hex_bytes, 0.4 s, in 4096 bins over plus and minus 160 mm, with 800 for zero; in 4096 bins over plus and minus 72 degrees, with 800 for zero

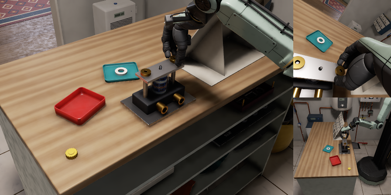R 95 478 806, 0 100 -1, -32 1 95, 31, tips 19 31 149, 31 81 150, 8 81 149, -13 49 79. Camera 628, 1 62 79, 100 -2 0

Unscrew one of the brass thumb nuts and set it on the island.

8027FD8007FF803BCBCE17FC83B8098007C68008007BF801800800800
